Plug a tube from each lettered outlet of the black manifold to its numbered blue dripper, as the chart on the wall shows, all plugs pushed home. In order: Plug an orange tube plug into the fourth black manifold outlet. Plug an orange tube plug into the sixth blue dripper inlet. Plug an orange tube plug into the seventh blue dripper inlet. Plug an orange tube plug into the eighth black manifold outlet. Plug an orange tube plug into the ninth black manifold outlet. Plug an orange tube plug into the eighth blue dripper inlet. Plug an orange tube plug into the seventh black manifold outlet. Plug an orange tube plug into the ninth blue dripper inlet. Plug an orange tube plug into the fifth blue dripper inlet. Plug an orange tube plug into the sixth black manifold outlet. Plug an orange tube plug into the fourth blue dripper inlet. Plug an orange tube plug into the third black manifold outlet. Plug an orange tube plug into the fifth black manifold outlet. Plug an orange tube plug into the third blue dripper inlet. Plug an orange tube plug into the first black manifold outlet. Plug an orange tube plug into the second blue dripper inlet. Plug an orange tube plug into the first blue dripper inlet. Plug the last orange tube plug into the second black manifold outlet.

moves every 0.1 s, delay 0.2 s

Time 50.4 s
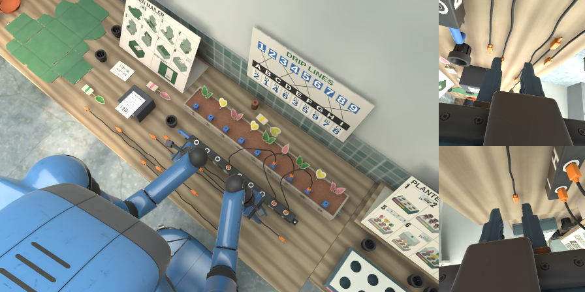C569 R539853312546581464563499577028e501799254 L453854381455582536439502421028e420801306

hold
hold
B501501500
B505509501
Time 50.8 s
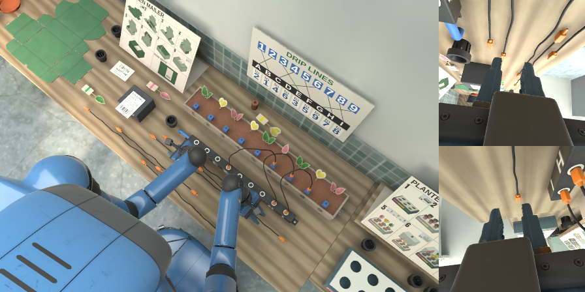C569 R538854312547580462563500578028e500799255 L451854382453580538437500422028e420801306

R500500500 B512522501
B518534502
B522540502
B522539502
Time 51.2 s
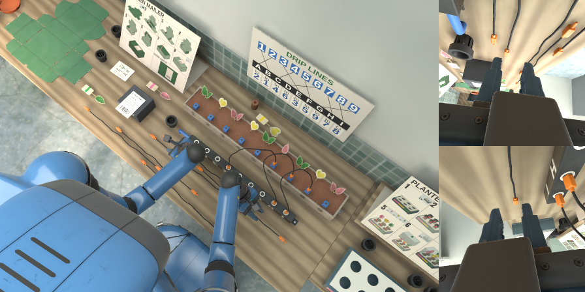C569 R536854317547580463563499578028e498799260 L449853387453579538437500422028e418801311

B517530502
B508515501
hold
L503494491
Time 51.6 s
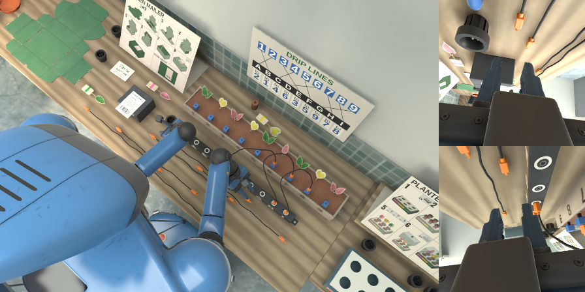C569 R528854338548579462562500578028e491799279 L440856408453581536438499421028e411801329

hold
hold
hold
hold
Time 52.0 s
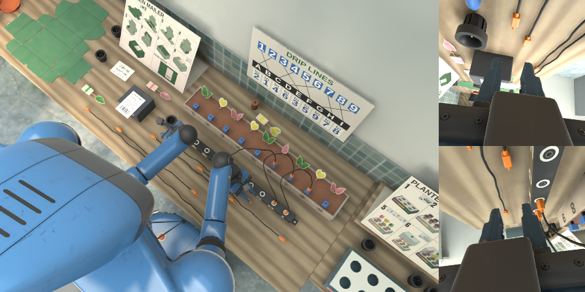C569 R529854334547580463562499578028e492799278 L442853403453580538438500422028e411801328

hold
hold
hold
R501511497499500498490 L500510498502500502490
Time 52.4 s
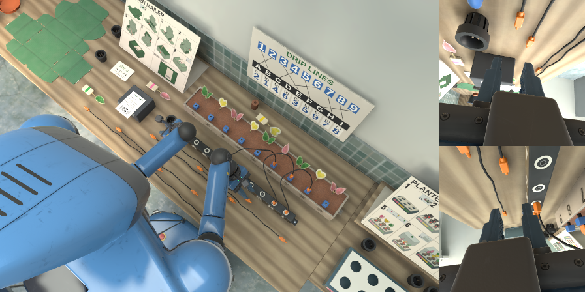C569 R528854336547580463562500578028e491799279 L441855406453580537438500422028e411801329

R500524499497501496500 L498524500503500504500
R500528501496501495500 L498529501503500505500
R500527501496500495500 L499528502504500505500
R500528499496500496500 L500527500504500504500
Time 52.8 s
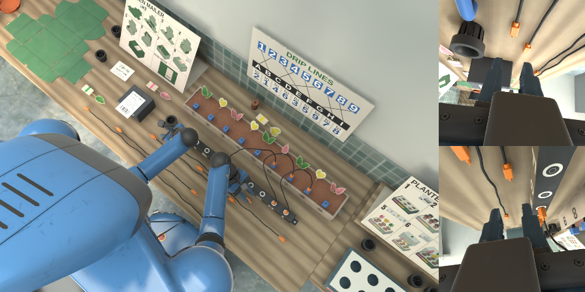C569 R529862335551576459563499577018e491798282 L441862404449576540438500421018e412801330

R500526499497500496500 L500524498504500504500
R500517499 L501516498
R499509499 L500509499
R499504500 L500504500
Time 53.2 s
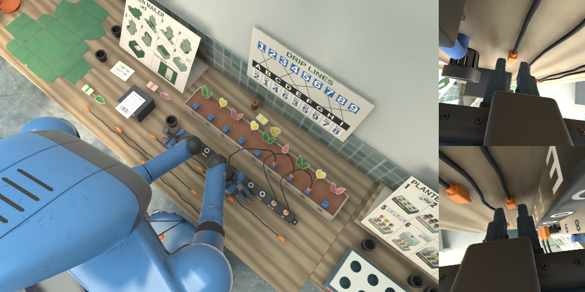C569 R529873335555571455563500577018e491795290 L441873404444570544438500421018e416801332

hold
hold
R500500500500501500482 L500500500500500500482
hold
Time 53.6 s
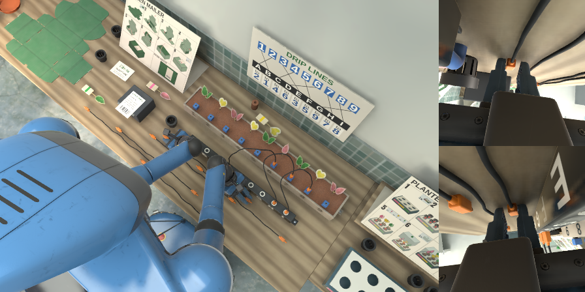C569 R529874335555571456563499578018e491795290 L441874405444571544438500421018e416801333

R500500500500500500500
hold
hold
hold
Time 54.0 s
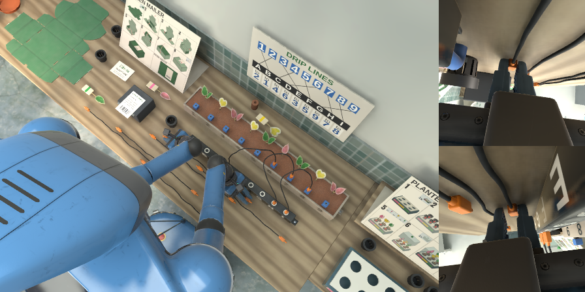C569 R529874335555571455564500577014e491794291 L441874405444571544438500421011e416801333

hold
hold
hold
hold
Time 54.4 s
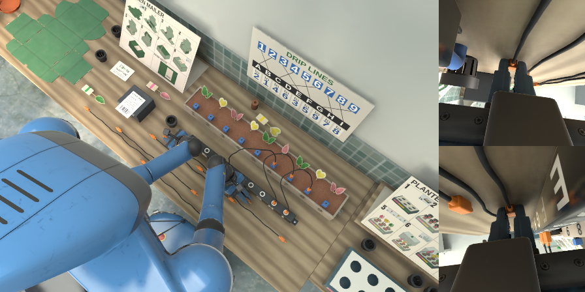C569 R529874335555571455564500577011e491794291 L441874405444571544438500421011e416801333

L499499501
hold
hold
hold
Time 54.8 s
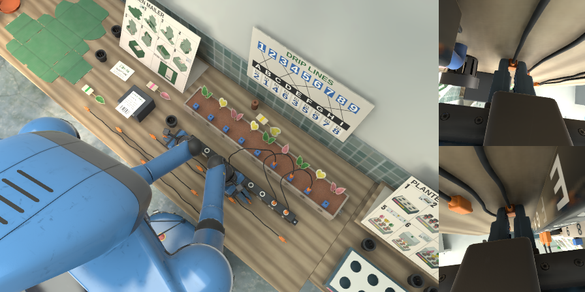C569 R529874335555571455564500577011e491794291 L441874405444571544438500421011e416801333

R501494499 L500495498
R503487497 L501488495502501499500
R508476492500499498500 L504475488505502497500
R513464487500499497500 L507464479509502495500
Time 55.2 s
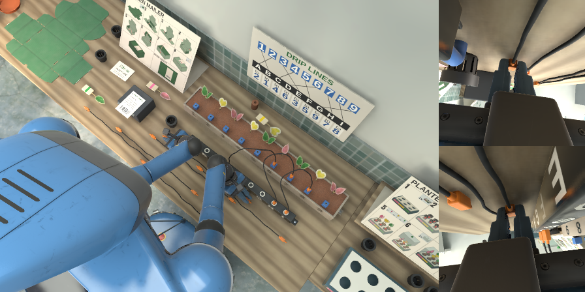C569 R529872335555571456564500577011e491795290 L441872404445571544438501421011e416801332

R520455482503500497500 L511456470510501492500
R526451480506501499500 L516452465510500488500
R532452479509502503500 L521453463507498483500
R536455482512504506500 L525457462503496480500
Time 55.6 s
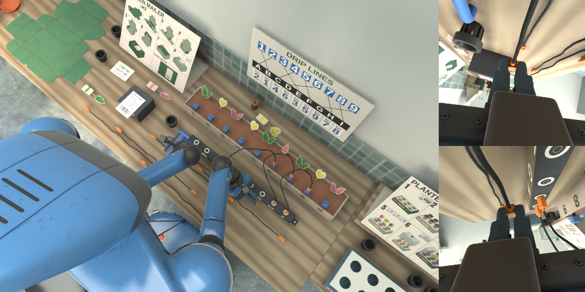C569 R538853328556572460563494577011e492800273 L446853392456570556438521425011e402802322

R539460485516506509500 L530462464499494477500
R541464487519507512500 L534467466495493475500
R540471490520507514500 L537474468492493474500
R540477493521507515500 L540480469491492473500
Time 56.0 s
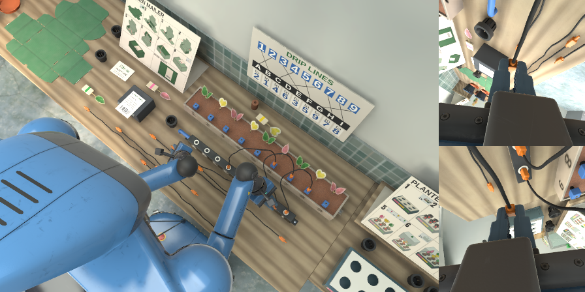C569 R554835320542587475571486569011e494801265 L458836376477582553454539420011e397801321

R539483495522508515500 L542487471490492474500
R538487497522508516500 L545492473489492474500
R537493499522508516500 L548497474489492474500
R537498501522508515500 L552502474489491474500
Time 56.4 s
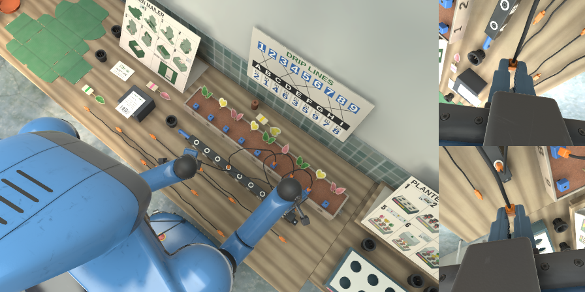C569 R571827318518598503582484555011e504799268 L476829363506591540480540411011e399801322

R537503503522508515500 L555509475489491475500
R536507505522509514500 L558514476489491475500
R533512506521509513500 L560520477489491476500
R530516508519508512500 L561524478490491478500
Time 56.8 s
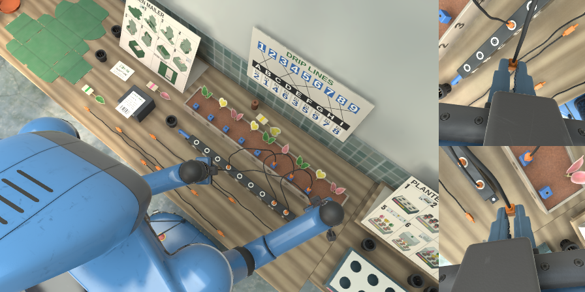C569 R586828319499595531590487541011e515797269 L496832354532590530503530405011e402802323

R527519509517508510500 L559528480491491480500
R523522509516508508500 L557530482493491482500
R518525509514507507500 L554532484494492484500
R514524508511506505500 L549531485494493486500
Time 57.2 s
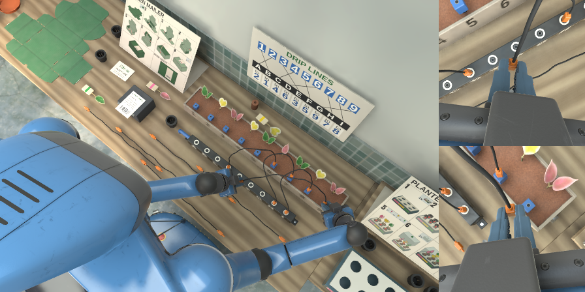C569 R600837322489579560597495525011e529791266 L525845344556579524526511404011e412801324

R510519507508505503500 L536524489496495490500
R505513505505503502500 L522515493498497494500
R501506502 L510507496498499497500
hold
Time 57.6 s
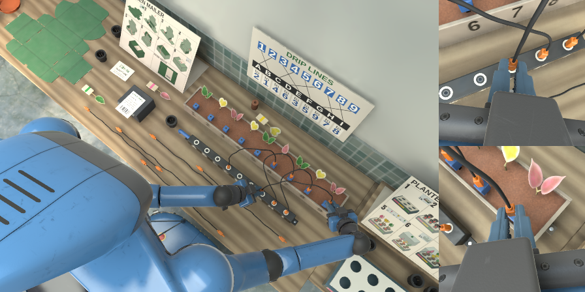C569 R605845325489570571598498518011e535788266 L542855339566571525534501406011e424800324

L500499500500500499500
hold
hold
hold
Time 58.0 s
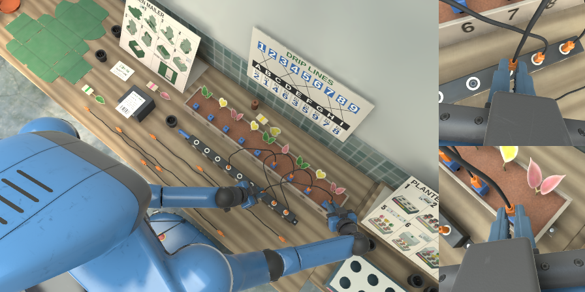C569 R605845325489570571598498518011e535788266 L542856339567570525535500406011e425800324

hold
R499500501 L500500501
L500500501
hold
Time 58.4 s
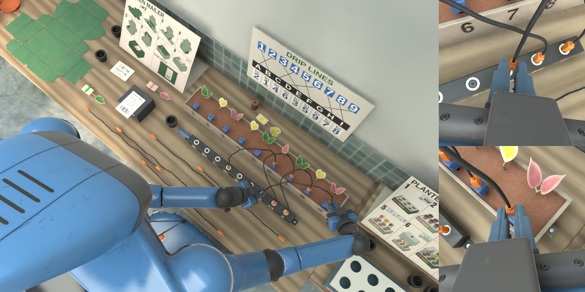C569 R605845325489570571598498518011e535788266 L543856339567570525535500406011e425800324

hold
R500503502500500501500 L499503501
R500506503 L498507502
R500506502500500501500 L498507502
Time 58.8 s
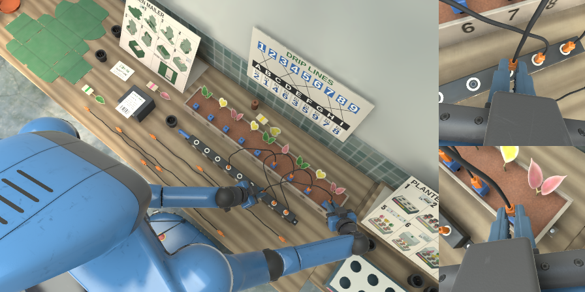C569 R605846326488570571598499518011e536788266 L542856339567570525535500406011e425800324

R500505501 L499506500
R499506500 L500506500
R499507500 L500507500
R500507500 L500507500
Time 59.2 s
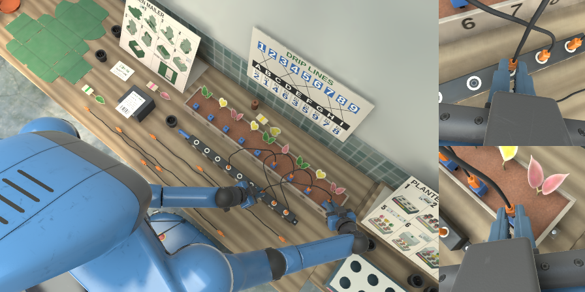C569 R605848326488570571598499518011e537787267 L542859339567570525535500406011e425800324

R500507500 L500507499
R500509500 L500509500
R500512500 L499511500
R500514500 L500514500
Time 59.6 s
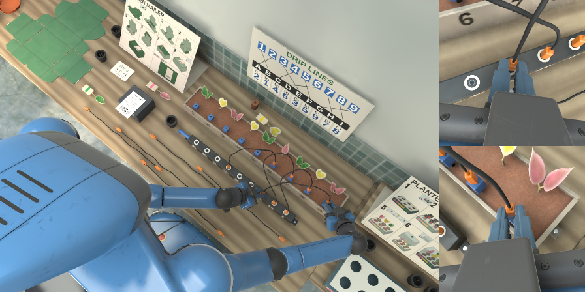C569 R605852326488569571598499518011e538786267 L542862339567570525535500406011e426799324

R500516500 L500516500
R500515501 L500515500
L500510501
R500505501 L500504501
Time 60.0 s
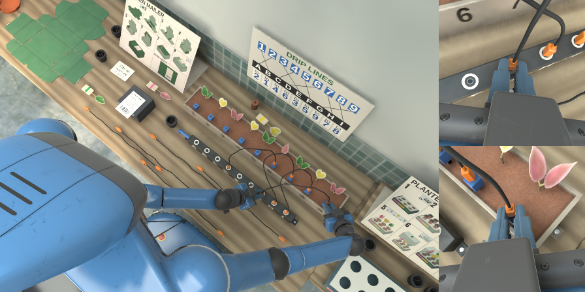C569 R605854326488568572598498518011e540785267 L542865339568568525535500406011e427799324

R500500501 L500499500
R500499501 L500498500
hold
hold
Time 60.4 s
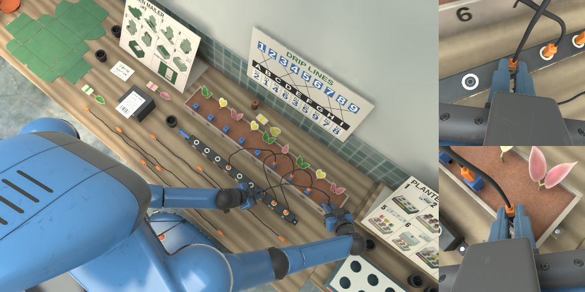C569 R605854326487569571598500518011e539786267 L542865339567570525535500406011e426799324

L500498500
hold
R500499500500500500517 L500498500500499500517
hold
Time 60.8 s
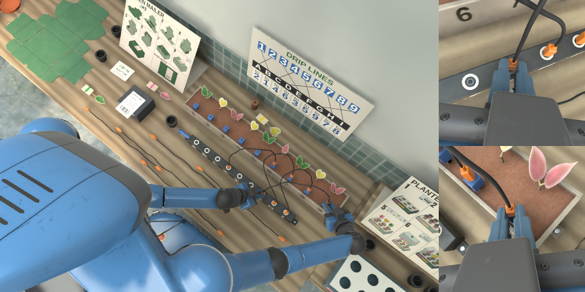C569 R605854326488570571598500518011e539786267 L542864339566571525535500406011e427799324

hold
hold
hold
hold
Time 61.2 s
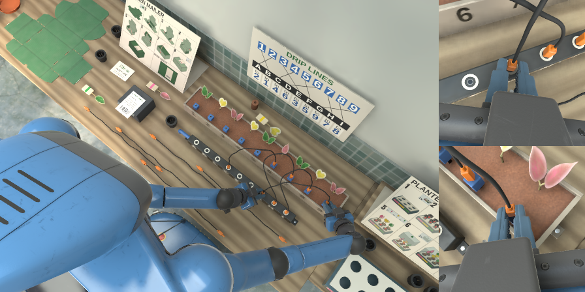C569 R605853326488570570598499518024e539786267 L542864339566571525535500406028e427799324

R500498498 L497498499
R501494494 L493494498
R501488487499499499500 L486488496501501501500
R501481480497499498500 L479480495501502503500
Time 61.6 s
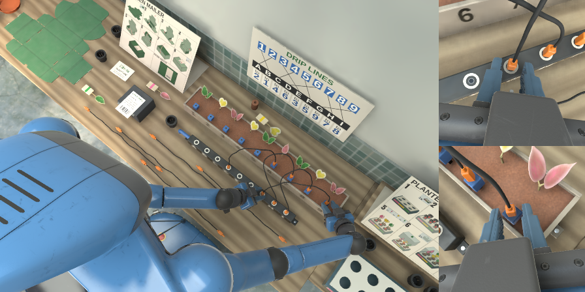C569 R605853326488570570598500518028e539786267 L541863339566571525535500406028e426799324

R499478476493497496500 L472477497502504508500
R494480477488494493500 L467477502504508514500
R489485479484493491500 L464480507505511519500
R485489481481492490500 L462483512505512522500
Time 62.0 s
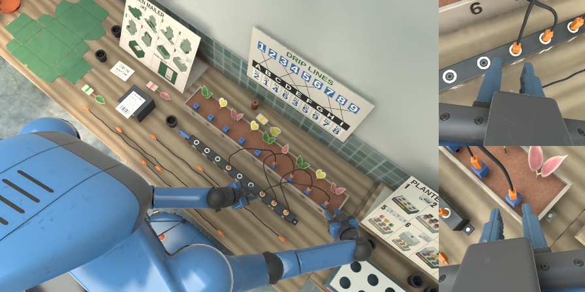C569 R605845317489576564598496521028e535789264 L531855338561576524530506405028e417801324

R480494482479491490500 L461487516505512524500
R476498483479491489500 L460491519505513524500
R473502484480491489500 L461495522505514524518
R470505484480491489500 L461498523504514525500
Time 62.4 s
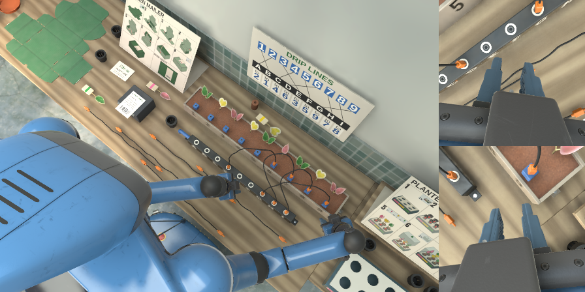C569 R597840308496592539593489535028e525794264 L514848343538590521508520402028e413801324

R468509486479491489500 L462502524504513525500
R467513487479491489500 L465506526505513524500
R468517488480492489500 L467511526504513525500
R470521490480492489500 L470515524504513525500
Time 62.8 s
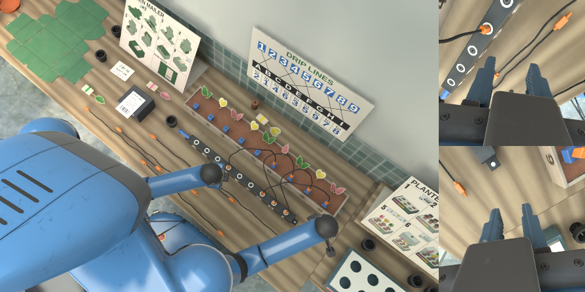C569 R584843302509599509585487551028e509799264 L498848353509597522479524405046e414801325

R472524492480491489500 L474517522504514525500
R474526493480491489500 L477520520504514524500
R477527493481492489500 L481522518504513523500
R480528495482492489500 L484524514503512522500
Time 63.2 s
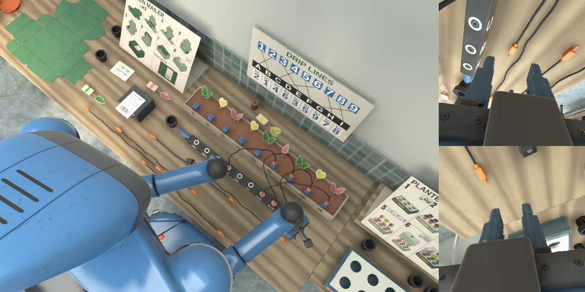C569 R571853297527594481576491565028e494801259 L485854364478593529452516414046e419801327

R485524497485493491500 L489520510502510518500
R491516498490495494500 L494514507502507513500
R495509499494498497500 L497508503501504507500
L499503501
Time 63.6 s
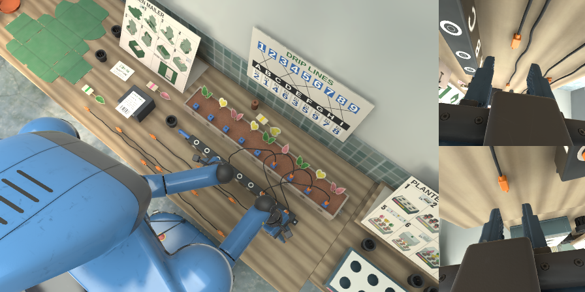C569 R563864295544581462567499574028e489802256 L479864370456581539435501424046e429798329

R499500500 L500500500500501500500
hold
hold
hold
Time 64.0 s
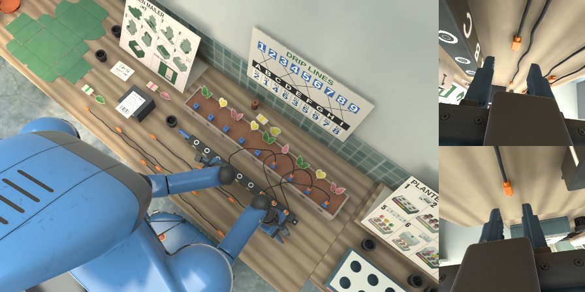C569 R563865295545580460567500575028e489802256 L479865370455580540433500425046e429798329

R500508500497500497490 L499507500503499503472
R500515500495500494500 L498515500505499506500
R500517501494500493500 L499517500506500507500
R500516500495500494500 L500516500506500506500
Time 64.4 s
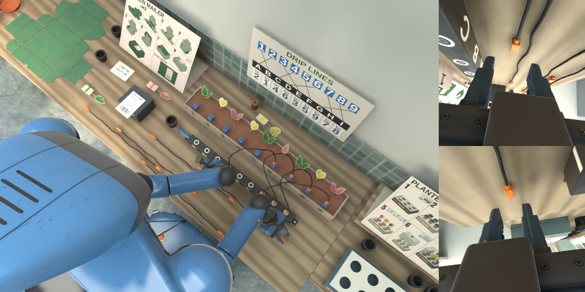C569 R562869295549576457567500575019e490802258 L478869370451576543434500425046e433797329

R499510500497500496500 L500510500
R499503500 L500503500501500501500
L501500502
L502499503
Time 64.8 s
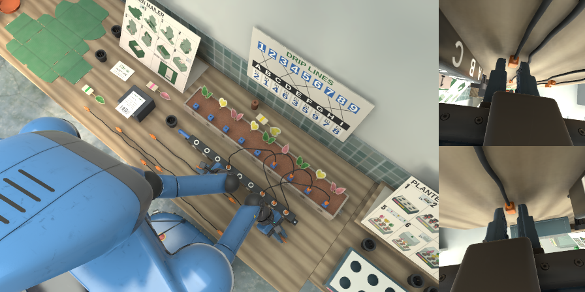C569 R563873296553570453567500575018e492801260 L478873370447571547434501425018e439795330

L502500503
R500501500 L502501502
R500502500 L502502501
R500503500 L501502500
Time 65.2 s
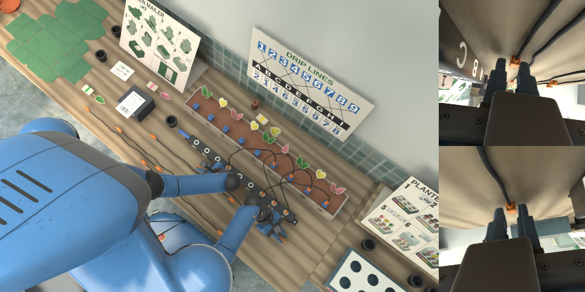C569 R562873295553571453567500575018e492801260 L479873371447570547434500425018e441794330

hold
R500501500 L499501500
R500500500500500500482 L499501500500500500482
hold
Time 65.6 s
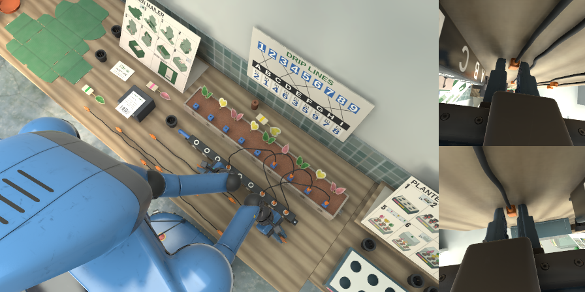C569 R562874295553571453567500575018e492801261 L479874371447570547434500425018e442794331

hold
hold
hold
hold
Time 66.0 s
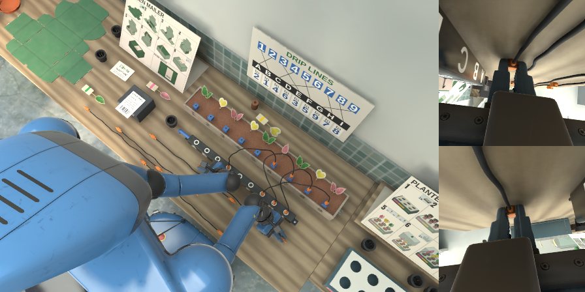C569 R562874295553571453567500575011e492801261 L479874371447570547434500425011e442794331

hold
hold
hold
hold
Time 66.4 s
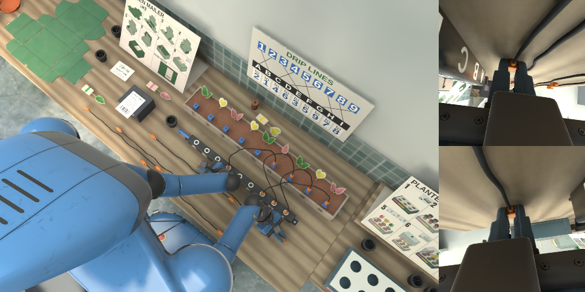C569 R562874295553571453567500575011e492801261 L479874371447570547434500425011e442794331

R500495500 L499495499
R499488499501501499500 L499488499500501499500
R496476497502504496500 L498476500500505498500
R494465496504507493500 L497465500500508496500
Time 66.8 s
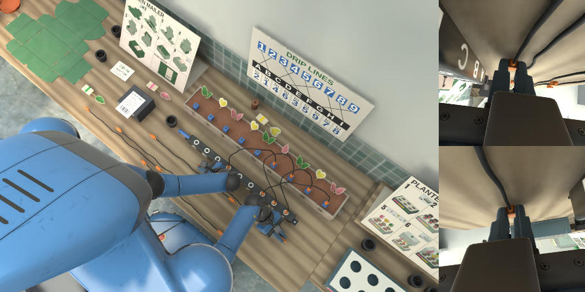C569 R562872295553571453567499574011e491801260 L479872371448571547434501425011e439795330

R492460495508510493500 L496460500498509493500
R491459495511512494500 L496459501496509491500
R491459496515514496500 L498459503492508488500
R491460497519515498500 L501460505488507484500
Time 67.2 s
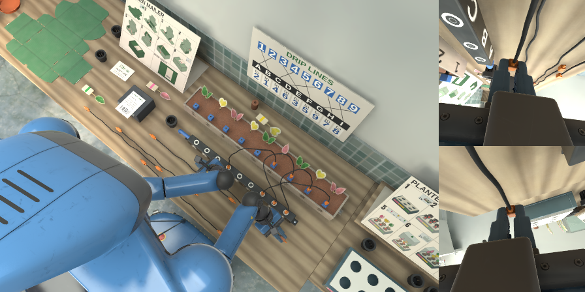C569 R559858294554571454574486565011e488802254 L478858371460576551426505433011e426799328

R491464500522515500500 L504463507485504482500
R491469502523515502500 L507468508483502482500
R491474504524514503500 L509473509481500482500
R491479507524513503500 L512477510480499481500
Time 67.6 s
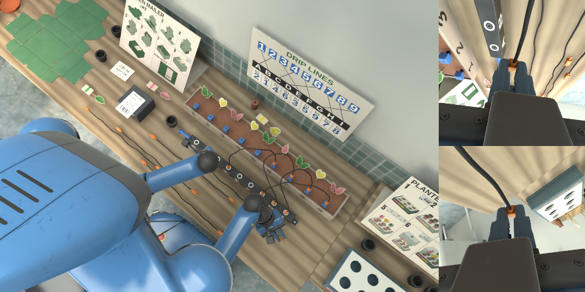C569 R555841293546582466586469541011e484801248 L479841373484592536422511438011e414801326

R491483510524513503500 L515480511480498481500
R491487514525512504500 L517484510480498482500
R489492518525512504500 L521488510479498483500
R488495521525512503500 L525491510479497484500
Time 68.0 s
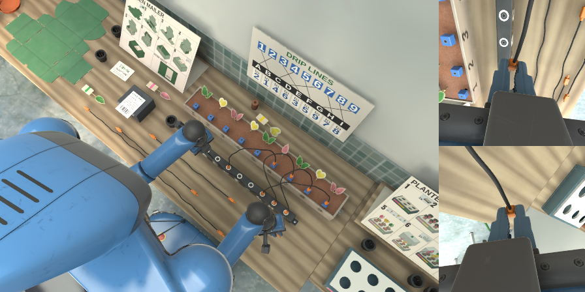C569 R551832297537592490593463510011e480801245 L485831377512599507427513433011e415801330

R487501527525512502500 L531495510479496485500
R485507533525513502500 L537500509480497485500
R483515540524512502500 L543506508482497486500
R482522546524511502500 L548511506484496488500
